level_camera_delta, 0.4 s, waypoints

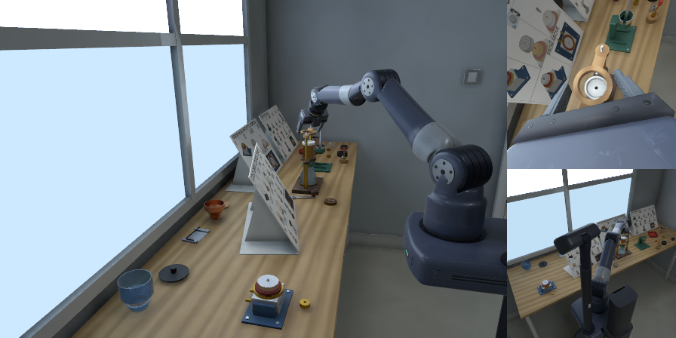R 232 368 1654, -14 77 62, 97 -1 23, 84. Base. Camera 1420, -1 31 95, 100 4 0

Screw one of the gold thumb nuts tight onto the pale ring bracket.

R500486487500500500500 B500500500
